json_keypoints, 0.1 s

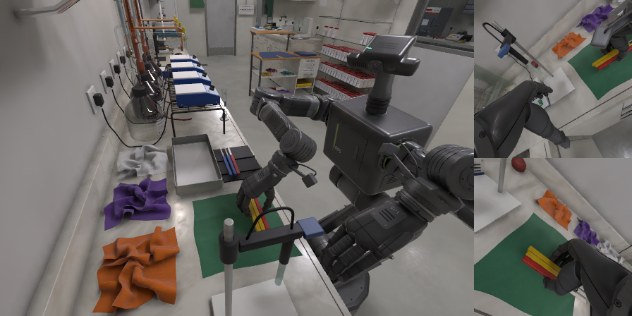R 494 149 52, -1 0 -100, 100 1 -1, 33, tips 15 22 124, 20 70 125, 4 69 125, -13 68 122, -28 66 109. L 387 379 153, 0 0 -100, -100 0 0, 96, tips 15 12 123, 21 -106 124, 4 -106 125, -13 -107 122, -28 -104 102. Base. Camera 675 561 547, -23 -79 -57, -96 26 2
{"right": {"points": [495.2, 149.4, 171.5, 467.8, 148.7, 51.7, 520.8, 149.0, 51.3], "thumb": [14.9, 21.5, 124.1], "index": [20.4, 69.7, 125.1], "middle": [4.0, 69.3, 125.4], "ring": [-12.5, 68.4, 121.6], "little": [-27.8, 66.4, 109.2]}, "left": {"points": [387.2, 379.3, 272.6, 328.9, 379.0, 152.7, 444.9, 379.1, 152.5], "thumb": [15.1, 12.0, 123.1], "index": [21.1, -105.7, 124.2], "middle": [4.0, -106.2, 125.3], "ring": [-12.5, -106.9, 121.5], "little": [-28.1, -104.4, 102.2]}, "base": [0.0, 0.0, 0.000]}

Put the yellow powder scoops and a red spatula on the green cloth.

{"right": {"points": [497.9, 161.6, 163.3, 478.2, 161.3, 43.3, 516.6, 161.6, 43.2], "thumb": [14.1, 35.5, 121.1], "index": [21.0, 61.8, 123.4], "middle": [4.2, 65.3, 124.2], "ring": [-12.3, 65.7, 120.9], "little": [-27.7, 66.5, 109.2]}, "left": {"points": [387.4, 379.3, 272.6, 329.1, 378.9, 152.7, 445.1, 379.0, 152.4]}}
